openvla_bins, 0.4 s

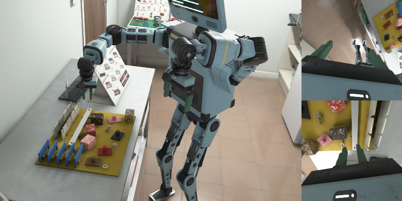R -362 -19 1774, -7 83 55, -99 -2 -10, 28. L 97 1 1176, -7 84 54, -59 -47 65, 110. Base. Camera 1130, 7 -84 -54

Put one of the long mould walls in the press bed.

128 128 128 128 128 128 64 128 128 128 128 128 128 255 144 94 148
